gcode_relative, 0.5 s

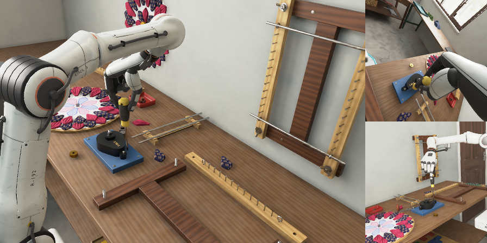R 485 263 1029, 6 6 -100, -52 85 3, 12, tips 22 43 176, 22 89 178, 9 64 89, -14 61 79, -31 59 73. Base. Camera 7 -564 1524, 57 65 -50, 77 -64 5

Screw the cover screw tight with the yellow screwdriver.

G91 G1 X-4.9 Y0.6 Z-3.1 A0.0 B0.0 C0.0 S0.0
